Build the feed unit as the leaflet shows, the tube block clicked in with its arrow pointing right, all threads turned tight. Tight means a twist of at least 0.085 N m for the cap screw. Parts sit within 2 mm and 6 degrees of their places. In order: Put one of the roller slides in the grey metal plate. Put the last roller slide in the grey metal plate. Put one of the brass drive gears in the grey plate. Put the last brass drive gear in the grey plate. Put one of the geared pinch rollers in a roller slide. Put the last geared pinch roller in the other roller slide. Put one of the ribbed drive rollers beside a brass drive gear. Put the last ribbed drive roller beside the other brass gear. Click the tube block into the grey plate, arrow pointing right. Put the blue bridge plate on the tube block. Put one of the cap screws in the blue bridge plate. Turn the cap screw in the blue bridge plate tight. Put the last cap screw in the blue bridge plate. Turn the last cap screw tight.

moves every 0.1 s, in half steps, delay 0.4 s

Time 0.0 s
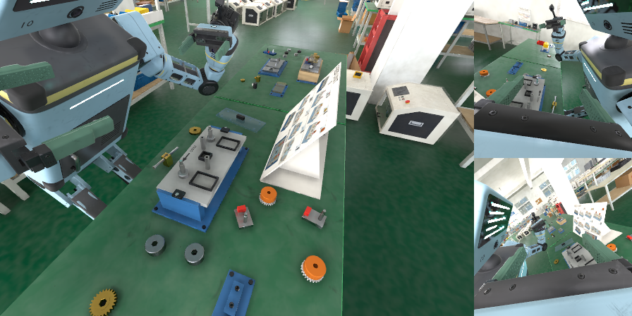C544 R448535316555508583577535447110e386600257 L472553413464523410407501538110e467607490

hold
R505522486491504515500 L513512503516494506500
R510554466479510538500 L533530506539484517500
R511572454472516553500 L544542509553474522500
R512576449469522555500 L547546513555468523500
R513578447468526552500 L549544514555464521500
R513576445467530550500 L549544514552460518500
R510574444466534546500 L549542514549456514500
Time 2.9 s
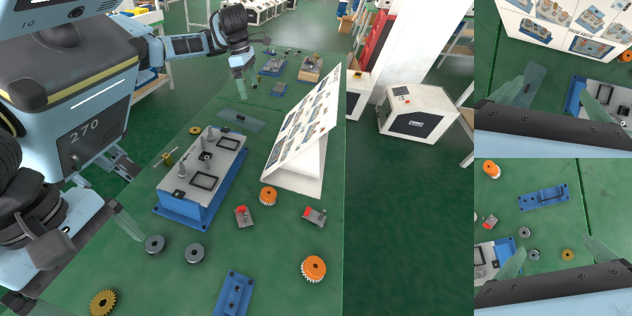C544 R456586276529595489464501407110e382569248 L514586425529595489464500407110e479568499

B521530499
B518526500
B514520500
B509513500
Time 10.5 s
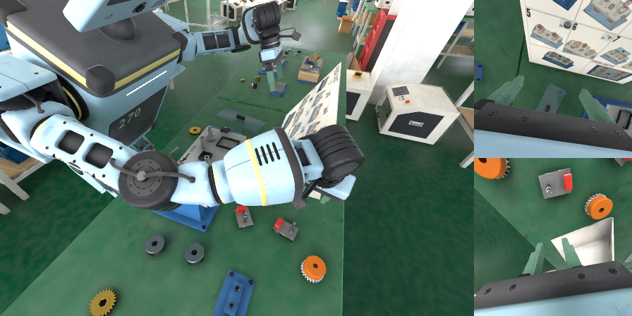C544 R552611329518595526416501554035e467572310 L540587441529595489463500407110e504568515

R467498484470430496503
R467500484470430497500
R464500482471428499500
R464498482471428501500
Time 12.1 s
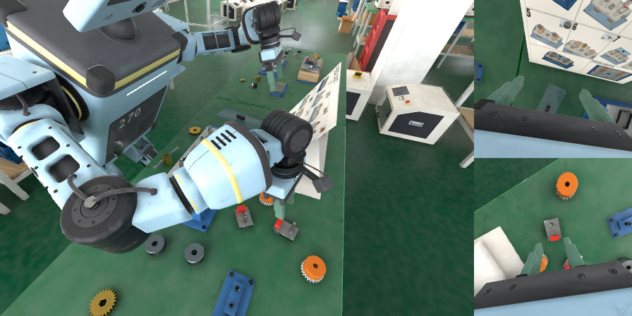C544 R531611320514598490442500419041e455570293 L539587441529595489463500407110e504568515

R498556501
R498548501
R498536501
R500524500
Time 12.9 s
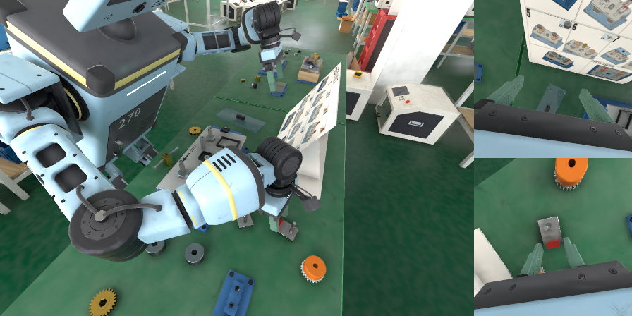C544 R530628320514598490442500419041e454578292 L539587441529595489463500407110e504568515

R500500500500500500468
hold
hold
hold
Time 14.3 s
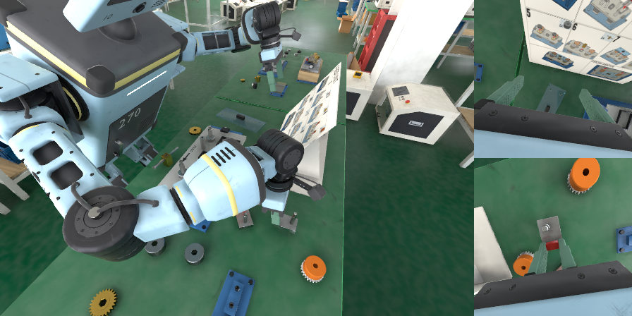C544 R528621321511599492470496405023e454574291 L540587441529595489463500407110e504568515

R472458511501412512500
R466466513503412512500e491470490
R458474515503410510500e488466487
R453482519504410509500e486480485
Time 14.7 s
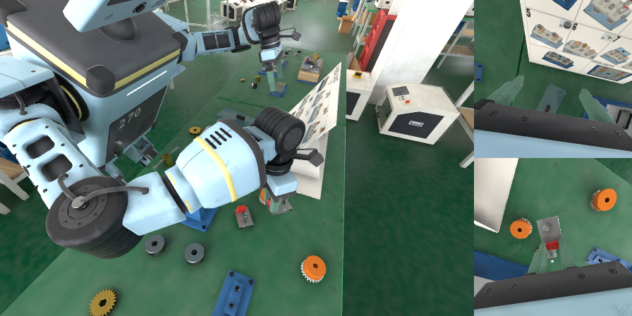C544 R523609323505600494536493407023e454567290 L540587441529595489463500407110e504568515

R449490520506412509500e483480484
R447492520506412509500e484480486
R445494521508412508500e484492486
R446496522510412508500e484498486
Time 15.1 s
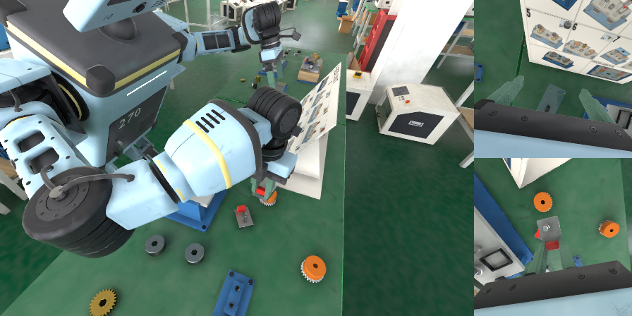C544 R515602326500600498587499451023e452561288 L540587441529595489463500407110e504568515

R445496521512412507500e484486488
R446494522512410507500e484486488
R442498523514412507500
R442502522516416504500
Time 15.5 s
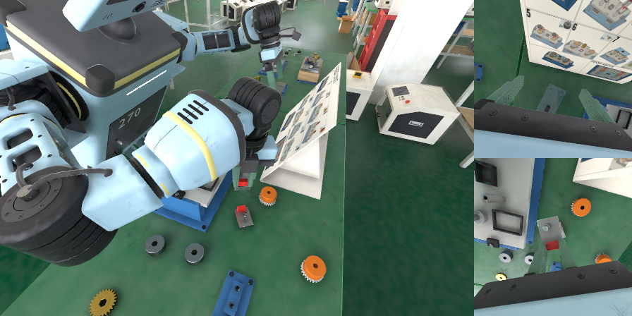C544 R504600331494600501598506516023e448558284 L540587441529595489463500407110e504568515

R460506515513436503500
R481514507507460502500
R495514503505480503500
R499510502
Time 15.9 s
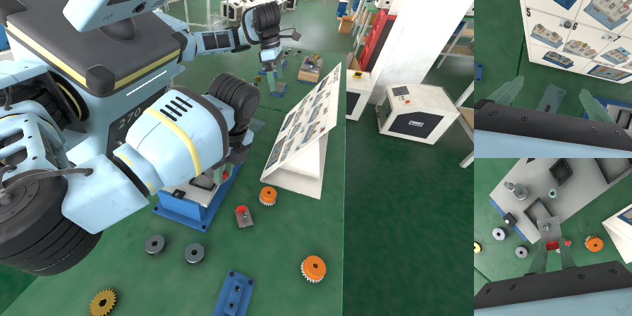C544 R492599336487599504566505575023e444557282 L539587441529595489463500407110e504568515

R500504500500500500500
R500502500
hold
hold
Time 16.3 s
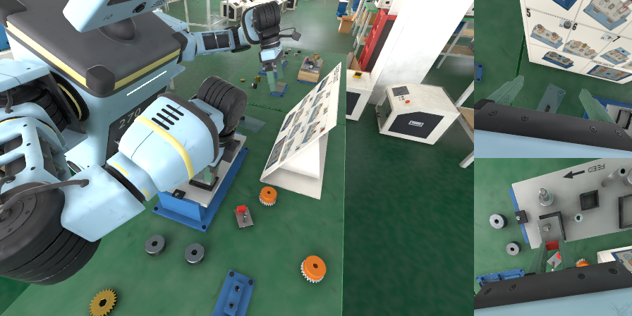C544 R486602338484598506536500593023e443560280 L540587441529595489463500407110e504568515

R500500506506502490500
R499502511511502480500
R498506507511500480500
R497510503507500488500
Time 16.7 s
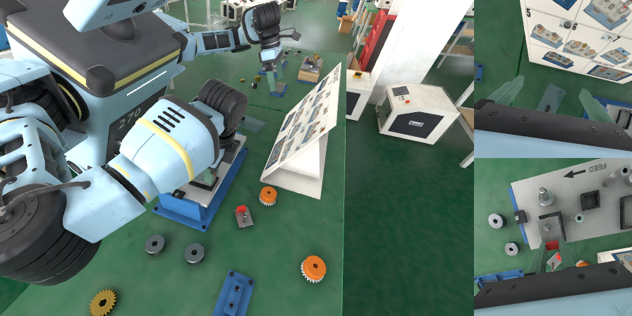C544 R486602338484598506536500593023e443561280 L540587441529595489463500407110e504568515

R498512501505500495500
R499514498501500498500
R498510499
R496506499
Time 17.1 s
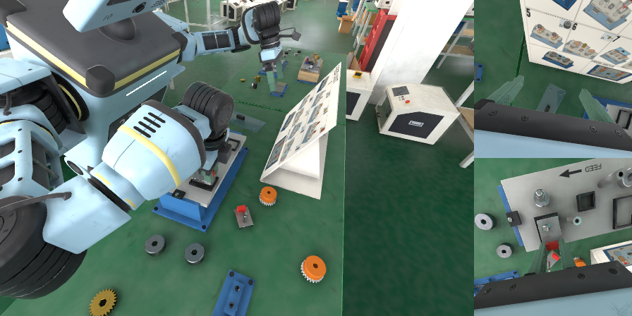C544 R486603340496599513536490593023e439563277 L539587441529595489463500407110e504568515

R495506497497500503500
R493508498494500508500
R498512499491500513500
R498512501490500517500
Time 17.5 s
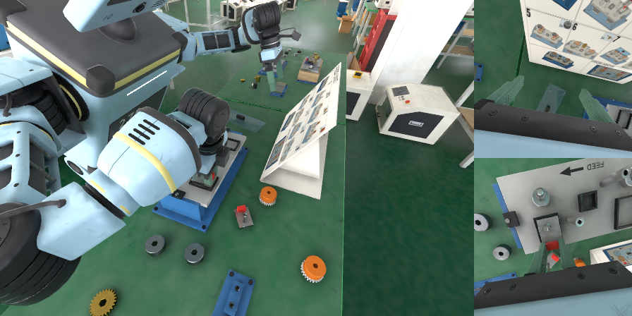C544 R486605340498599514536487592023e437564276 L540587441529595489463500407110e504568515

R498510501492500517500e525492518
R498510501493500512500
R500510500496500507500
R500508500
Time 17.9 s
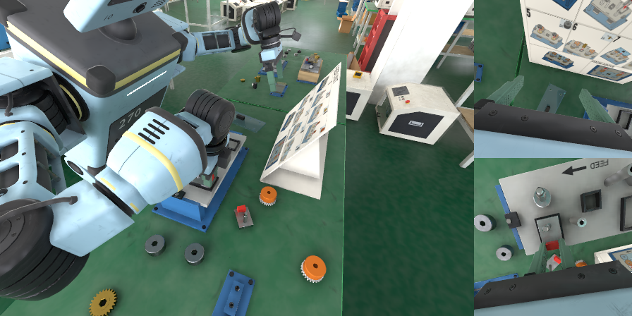C544 R485607340491599510537494593023e439564277 L540587441529595489463500407110e504568515

R500508500
hold
hold
R500508500500500500510
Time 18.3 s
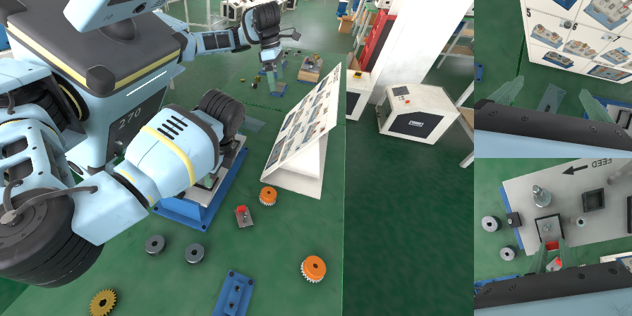C544 R486608340484598506537501593023e443563280 L539587441529595489463500407110e504568514

R500508500500500500506
hold
hold
R498488499
R498456499
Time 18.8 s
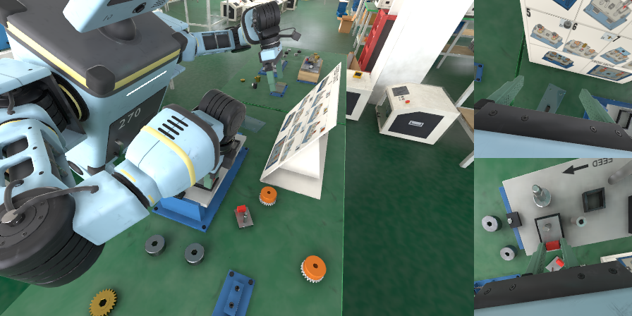C544 R486608340484599506537501593033e443563281 L539587441529595489463500407110e504568514

R521452492501486496503
R557486481501460487500
R577518471501440481500
R577532471499432480500
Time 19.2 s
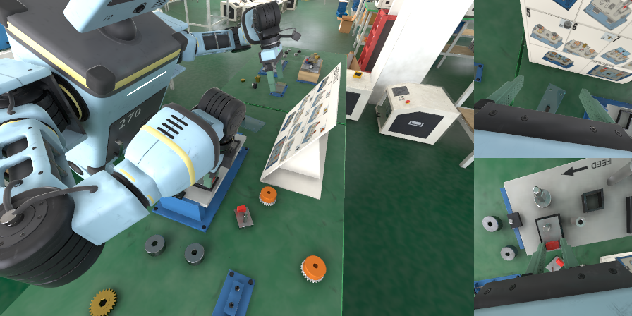C544 R485606340483598506537500593029e443563281 L540587441529595489463500407110e504568514

R564536477497438482500e511510510
R545534482496456486500
R526526489498476492500
R510518497499490496500
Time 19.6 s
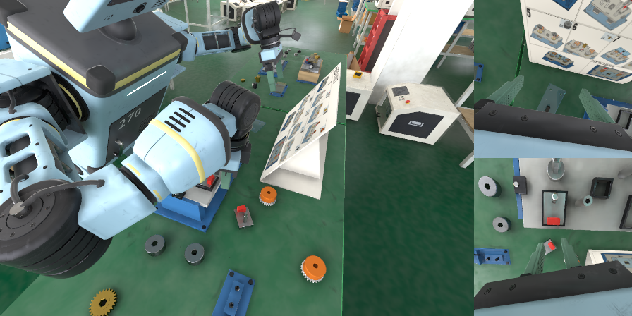C544 R498604335492600503505497600032e446562282 L540587441529595489463500407110e504568514

R502510499
hold
R500502500500500500500
hold
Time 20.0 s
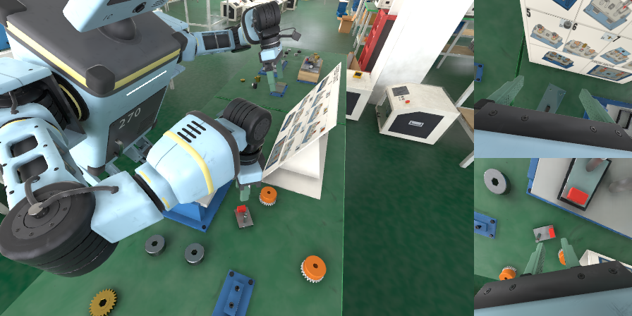C544 R506611332499600500476500597032e447564284 L539587441529595489463500407110e504568515

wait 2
R500524500
R501550498
R501560496
R503556497500502500500
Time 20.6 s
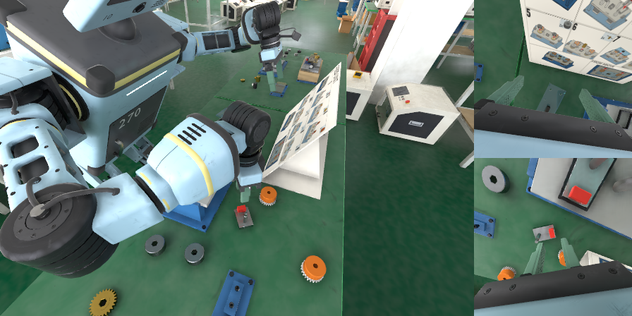C544 R506612332500600500476500597032e447565284 L540587441529595489463500407110e504568515

R502546499
R500536500
R500526500
R500516500
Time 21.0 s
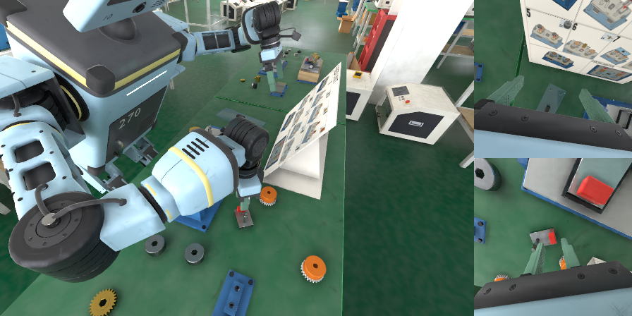C544 R506622331500600500476500597032e447569284 L540587441529595489463500407110e504568515

R500508500
hold
hold
R500500500500500500468
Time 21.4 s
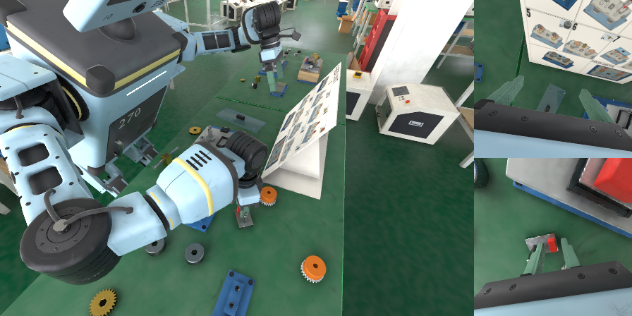C544 R506629331500600500477500597032e446573284 L539587441529595489463500407110e504568515

hold
hold
hold
hold
hold
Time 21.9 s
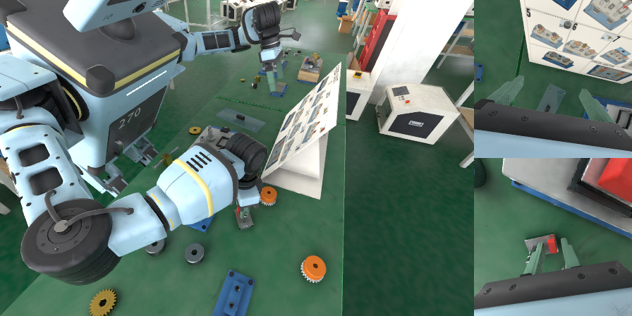C544 R506630331500600500477500597030e446574284 L539587441529595489463500407110e504568515

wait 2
R498472509500518500500
R496442518500538500500
R497426528500560500500
R497426534500576500500
R496426538500582500500e521462517
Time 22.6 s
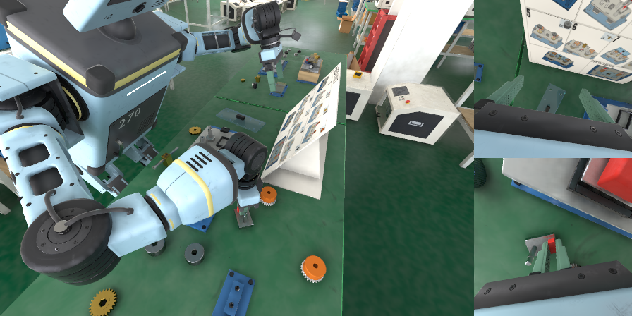C544 R506630331500600500477500597012e446574284 L539587441529595489463500407110e504568515

R495430543501584502500e522460519
R493446552501586502500
R493464562500586500500
R492478572500586500500
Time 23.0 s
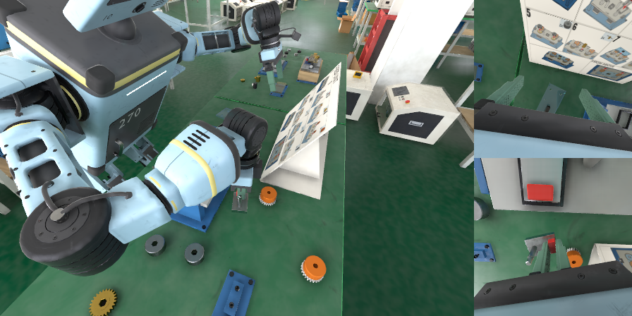C544 R506616336500600500519500598012e449568286 L539587441529595489463500407110e504568515

R490488579502584499500
R490492581502584499500
R491492583500584500500
R491494585500584500500
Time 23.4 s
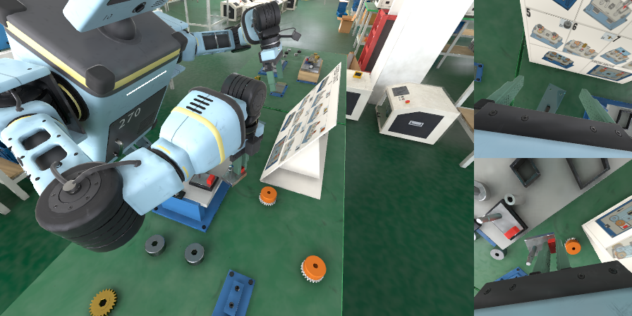C544 R505604348500600499574501567012e455561292 L539587441529595489463500407110e504568515

R490498581500578500500e532488558
R492508556500558500500e518492537
R496516530502538499500
R499514511502518501500
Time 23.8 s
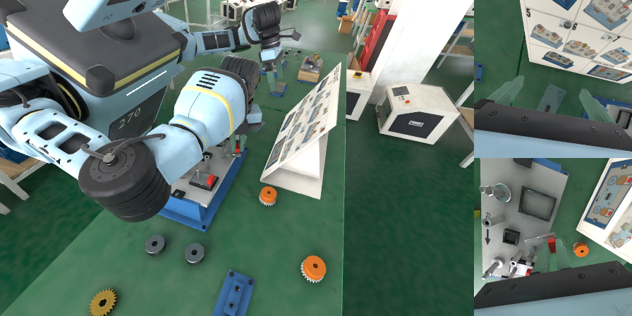C544 R503601366500600500600500509012e463560302 L539587441529595489463500407110e504568515

R501512502
R502506499500500500500
hold
hold
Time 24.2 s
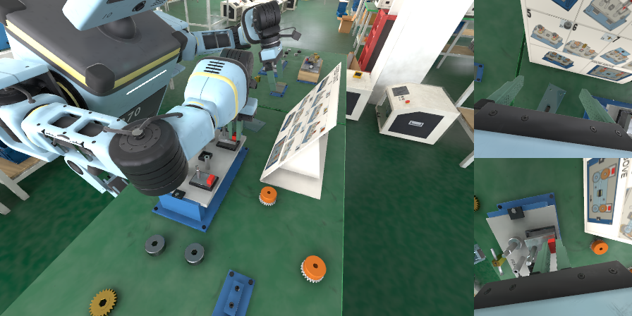C544 R502603379500600500593500465012e468558311 L540586441529595489463500407110e504567515

hold
R500496500505500488500
R501494502510500477500
R498496501511500479500
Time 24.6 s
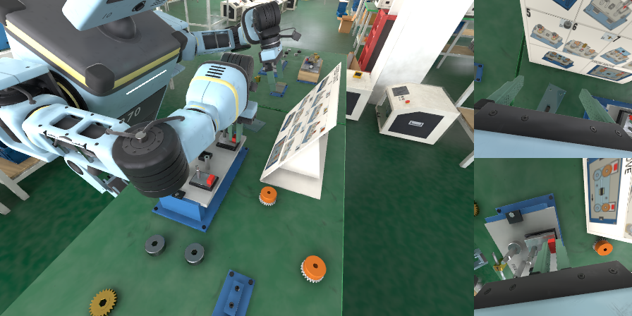C544 R502605379499600500593501463012e468560311 L539587441529595489463500407110e504568515

R498502499507500488500
R498510501
R498514501502500499500
R498510499
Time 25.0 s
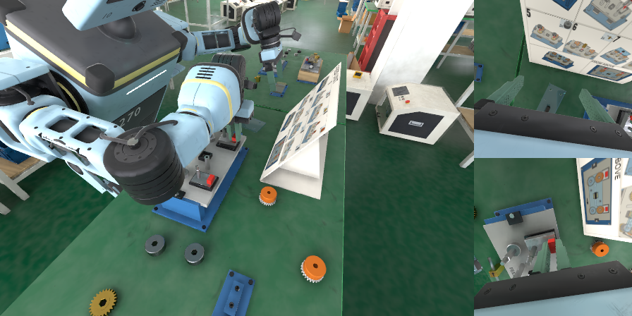C544 R502604379511599504592492463012e466560308 L540587441529595489463500407110e504568515

R497504497500500500500
R495506497497500503500
R495508497493500506500
R498510499491498513500
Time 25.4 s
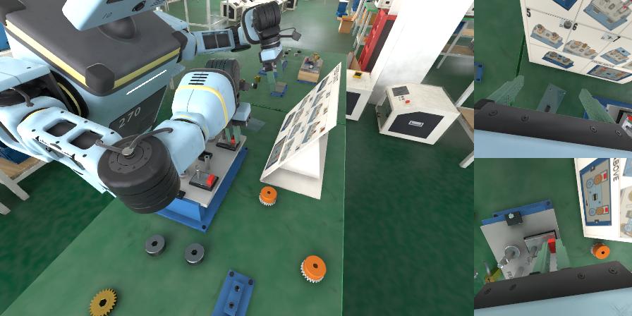C544 R501606379514599507592490462012e465562305 L540587441529595489463500407110e504568515

R498510501490498517500
R498510501492500517500
R498510501493500512500
R500510500
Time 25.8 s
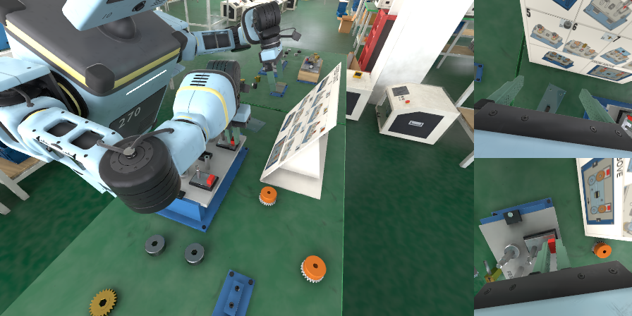C544 R501607379511599505592491462012e465562306 L540587441529595489463500407110e504568515

R500510500
R500508500
R500508500500500500500
hold
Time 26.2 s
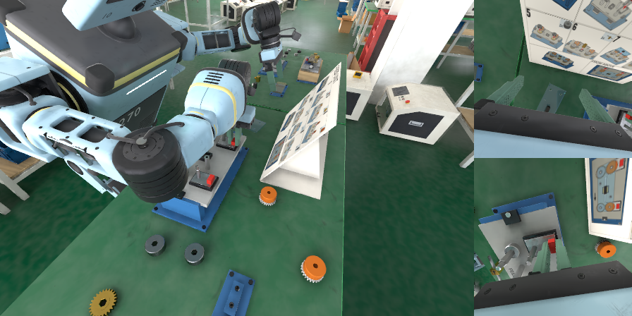C544 R501608379500600500593500463012e467562311 L540587441529595489463500407110e504568515

hold
R500508500500500500510
R500508500500500500508
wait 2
R496490501
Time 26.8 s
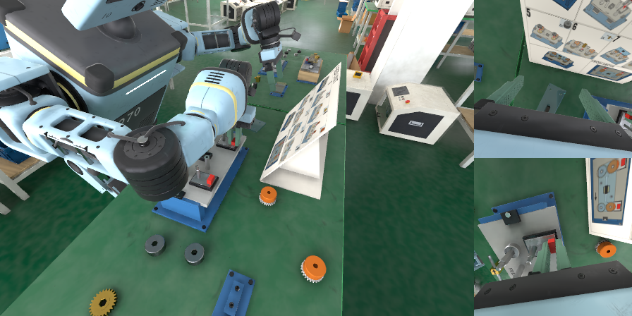C544 R501608379500600499593500463012e468562311 L539587441529595489463500407110e504568515

R496458501
R500432500
R500428500e499454504
R500440500e497440505
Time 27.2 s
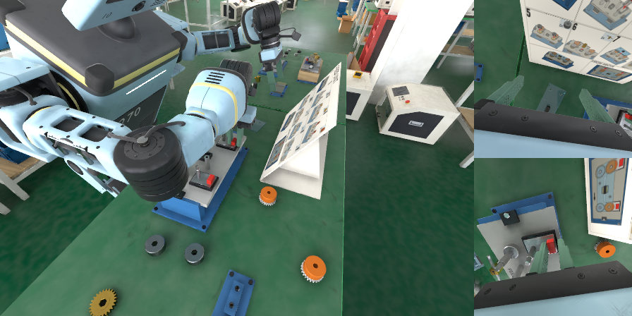C544 R501608379500600499593500463020e468562311 L539587441529595489463500407110e504568515

R500456500e495450503
R500472500e497474503
R500488500e498492499
hold
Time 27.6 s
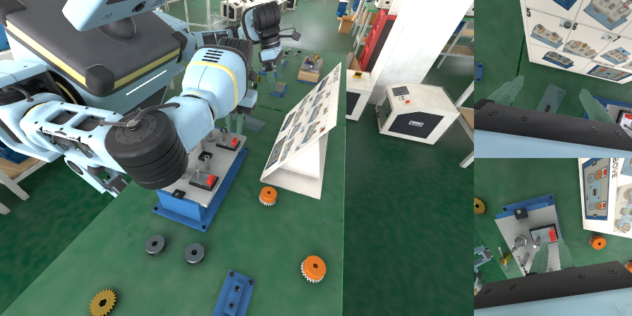C544 R501595379500600499593500463020e468555312 L539587441529595489463500407110e504568515

hold
hold
B495499500
B483498500
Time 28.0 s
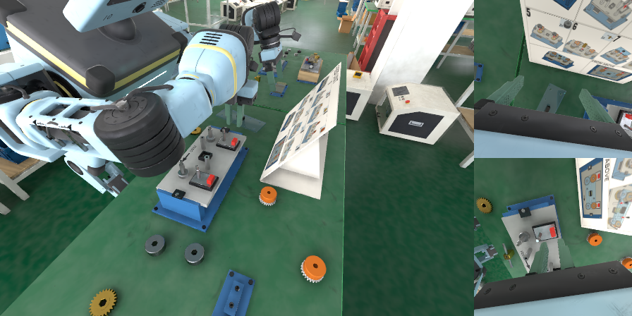C544 R501590379500600500593500463020e467548312 L539587441529595489463500407110e504568515

B469498500
B461497500
B464497500
B478498500
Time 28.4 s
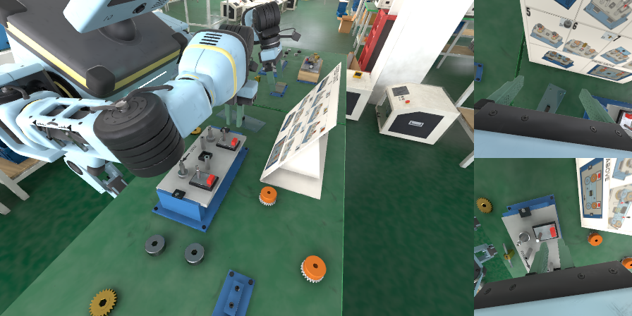C544 R500590379500600500593500463020e466548312 L539587441528595489463500407110e504568515

hold
hold
hold
hold
